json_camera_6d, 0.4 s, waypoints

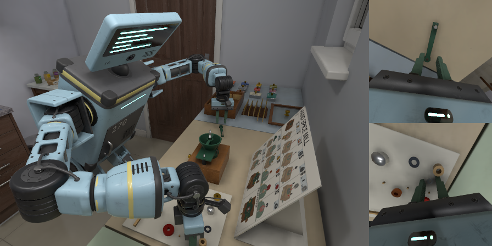R 20 320 578, 3 88 47, 11 47 -88, 26. L 198 -13 1102, 3 88 47, -100 -1 8, 30. Base. Camera 577, -3 -88 -48
{"right": {"position": [0.020, 0.320, 0.578], "rotation": [0.993, -0.077, 0.084, 0.111, 0.466, -0.878], "gripper": 0.026}, "left": {"position": [0.198, -0.013, 1.102], "rotation": [-0.075, 0.475, -0.877, -0.997, -0.011, 0.079], "gripper": 0.030}, "base": [0.000, 0.000, 0.000]}

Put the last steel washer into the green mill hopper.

{"right": {"position": [0.020, 0.320, 0.578], "rotation": [0.993, -0.077, 0.084, 0.110, 0.466, -0.878], "gripper": 0.000}, "left": {"position": [0.198, -0.012, 1.102], "rotation": [-0.075, 0.475, -0.877, -0.997, -0.011, 0.079], "gripper": 0.030}, "base": [0.000, 0.000, 0.000]}
